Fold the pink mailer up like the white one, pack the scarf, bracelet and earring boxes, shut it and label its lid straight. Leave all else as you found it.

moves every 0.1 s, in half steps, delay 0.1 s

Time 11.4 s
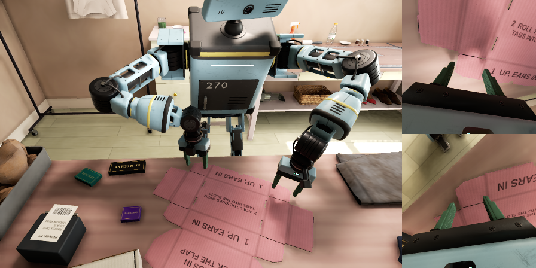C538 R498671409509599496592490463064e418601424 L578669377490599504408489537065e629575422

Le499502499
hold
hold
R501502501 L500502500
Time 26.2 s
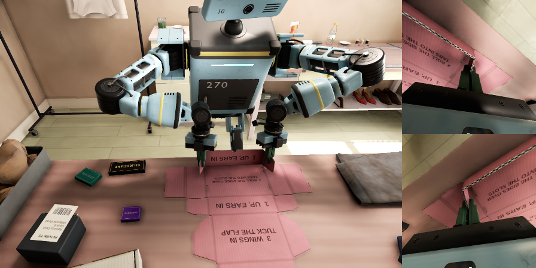C538 R503667405502598480599496488003e428598417 L569666409502597478596505527002e633572424

R520508506498430516500 L477508502505570485500e468486486
R518508508497430514500 L479508504503568486500e464486488
R515508510497432514500 L481508507503564486500
R512510513498436513500 L483510508503562486500
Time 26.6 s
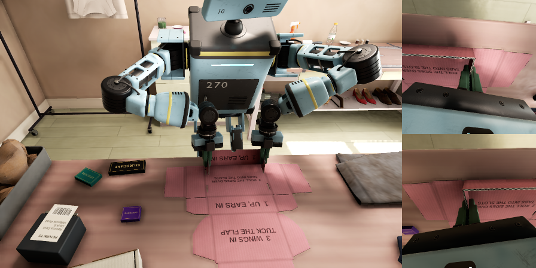C538 R509667406502598479593506537003e434594414 L563666409501598478597494477002e625569422

R510510513498442513500 L486510511505556487500
R505510514500446511500e513484493 L488510511503550489500
R501508513500456508500 L493510510502542490500
R497508511501468507500 L497508508502532493500e494506497
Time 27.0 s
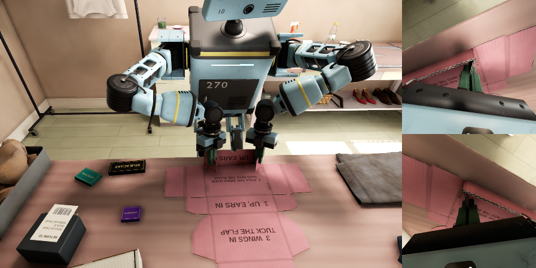C538 R512668408502598479570514570003e439591412 L559667411501598478580486442002e620567420

R494508505501480504500 L503508506502518496500e503510497
R490506501501494501500 L506508503501504499500e510512499
R485506495502518496500 L511506498501480504500e528522504
R478504491503542492500 L519504493501458510500e534528507
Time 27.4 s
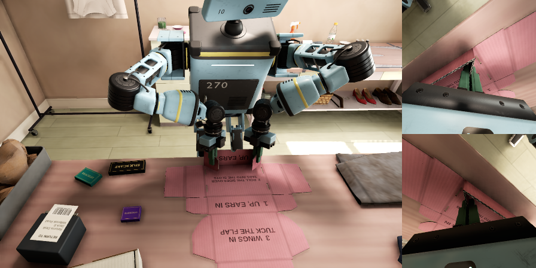C538 R513668409502598479564515575003e439591412 L559667411502598479575485436002e622569420

R474504486503558489500 L526504489500442511500
R469504488503566486500 L530504491500434514500
R469504491502570484500 L531504492500430514500
R469504493502568484500e467512520 L531506495500430514500
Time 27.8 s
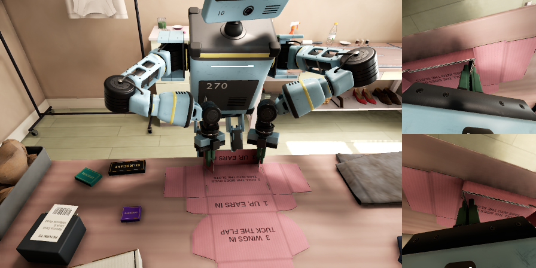C538 R509667406502598479592506538003e432596414 L563666409501598479597494477002e630574422

R472506496502562487500 L530506499500438511500
R477506499503552489527 L525506501500448508528
R484506501502532493500 L517506501500468506500
hold
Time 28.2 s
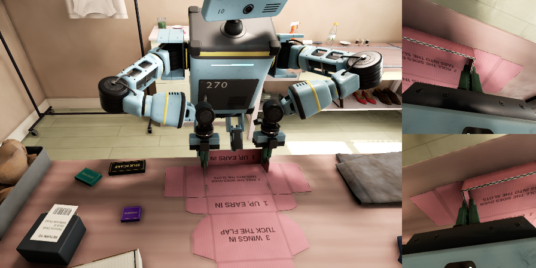C538 R503668406501598480600498496015e428598417 L568667409502598480598502520013e635577425

hold
R500496500500498500505 L500496503500500500504
R498480504 L500480506
R498460507501500499508 L501460507500502500508
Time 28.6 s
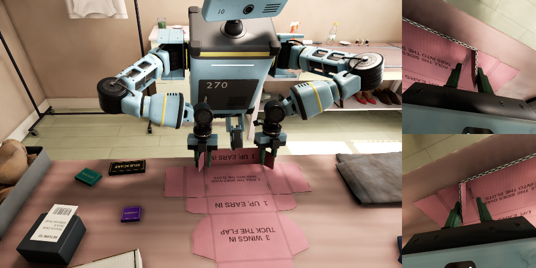C538 R503667406501598479600498495035e427597418 L568666409502598479598503522034e636576425

R496444498503498497500 L504446499503504500500
R491442484506496497509 L513442485506504503509
R483458456511492498500 L524458458511508506500e533476526
R477478429517488495508 L533480433517512509509e535496522
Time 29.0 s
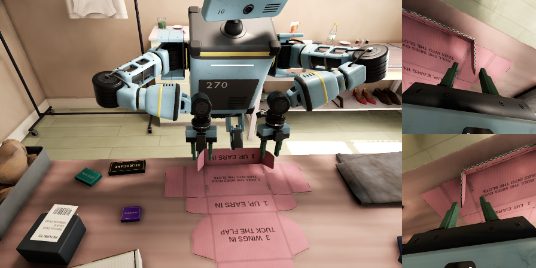C538 R502656404504598482600496497052e424590419 L570655408500598482598504519051e641569430

R473494416521486494500 L538494421518514510500e525512515
R474502417519486493504 L536502422518514510503
R480510417514488495500 L532510420513512507500
R487526419509492497500 L526526423510508505500
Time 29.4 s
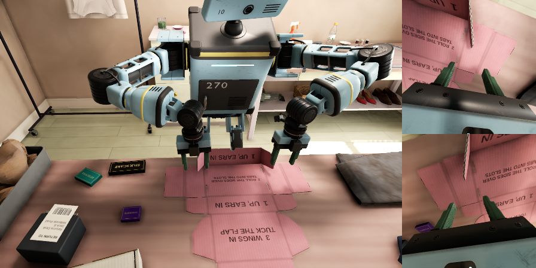C538 R496654386509600497599491506064e423591420 L578653391491600496599509510063e645574431

R494546421504496499500 L519544424
R499556426 L512556428
R502562443e539524483 L507562441e467536474
R503558459 L506560459
